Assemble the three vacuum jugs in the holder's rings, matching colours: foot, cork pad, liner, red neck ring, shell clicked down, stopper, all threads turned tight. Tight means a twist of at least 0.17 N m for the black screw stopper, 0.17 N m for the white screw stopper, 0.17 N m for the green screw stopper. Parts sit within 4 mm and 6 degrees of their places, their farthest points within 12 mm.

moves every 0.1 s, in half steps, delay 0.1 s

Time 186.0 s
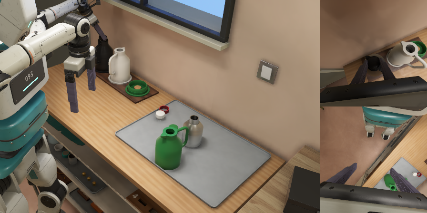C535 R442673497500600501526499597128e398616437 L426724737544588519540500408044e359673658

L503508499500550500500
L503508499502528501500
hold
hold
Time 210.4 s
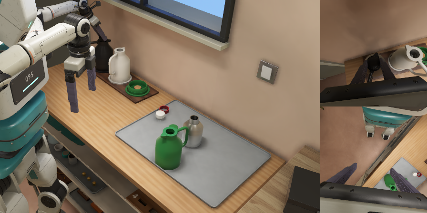C535 R442673497500600500526500597128e398616437 L426726737539587529560500420045e355668657

hold
L501498498
L500486500
L500472500
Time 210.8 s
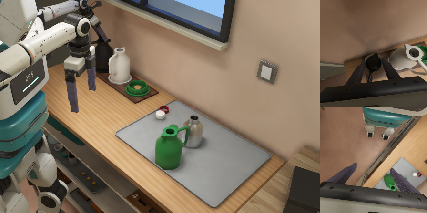C535 R442673497500600500526500597128e398616437 L426726737539588528558500419062e356668657

L504458495
L509452486
L524462466499498502500
L540480444497496501500e487484494
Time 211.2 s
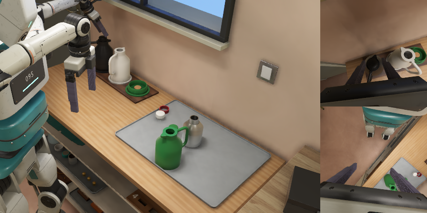C535 R442673497500600500526500597128e398616437 L427717735539588528558500419062e356664657

L553494429497496501500e489486494
L561502419497496501500e493486496
L563508414497496503500e501486498
L563512414
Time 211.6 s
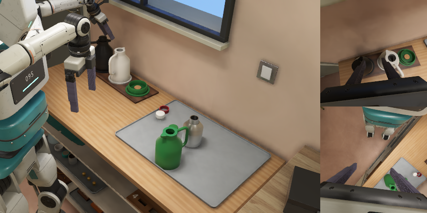C535 R442673497500600500526500597128e398616437 L439715719536589528561500421062e354661656

L565516414497496501500
L565516414497496501500
L565514412497496503500e534494512
L563514414497496503500e542500514
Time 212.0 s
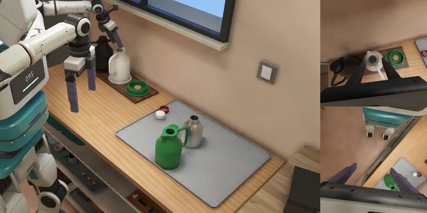C535 R442673497500600500526500597128e398616437 L451718702534590528563500422062e357657656

L562520417497496501500
L558526422497496501500
L558532422497496501500
L558538421497498501500
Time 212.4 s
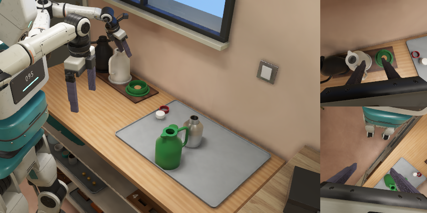C535 R442673497500600500526500597128e398616437 L465723682531591528565501424062e368657659

L559540419497498503500
L560538417497496503500
L561538419497496501500
L561540419497496501500
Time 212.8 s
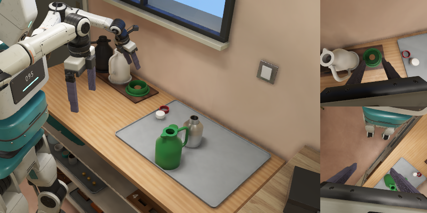C535 R442673497500600500526500597128e398616437 L478732663529592527567501426062e383660661

L559540419497496501500
L559538419497496501500
L559538419497496501500
L561540419497498501500
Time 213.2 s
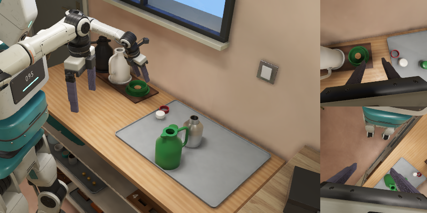C535 R442673497500600500526500597128e398616437 L490740645526593526570500428062e402668659

L561540419497498501500
L559538419497496501500
L560538417497496501500e582536450
L558538421e577528446
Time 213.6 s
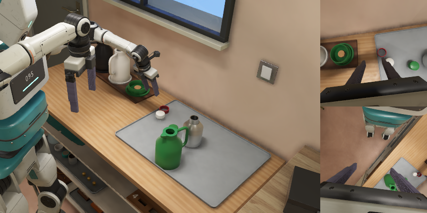C535 R442673497500600500526500597128e398616437 L503749627524594525572500430062e421677651

L550536433498498499500
L539534448498498499500
L523534470
L508530490500500500500
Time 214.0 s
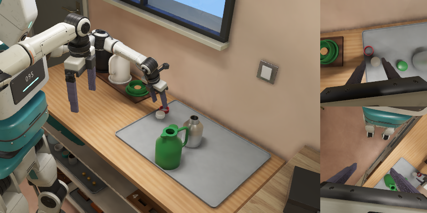C535 R442673497500600500526500597128e398616437 L512756614523594525573500432062e435683639

L500518500
hold
hold
hold
L502512501
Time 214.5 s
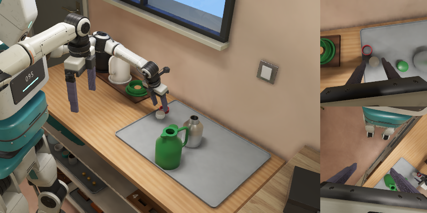C535 R442673497500600500526500597128e398616437 L513760613523594525573500432062e436685638

L502526501
L502540501
L501546503
L501540503
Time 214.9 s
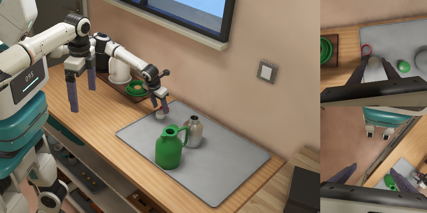C535 R442673497500600500526500597128e398616437 L513764613523594524573500432062e436687637

L500528500
L498514499
L500504500
hold
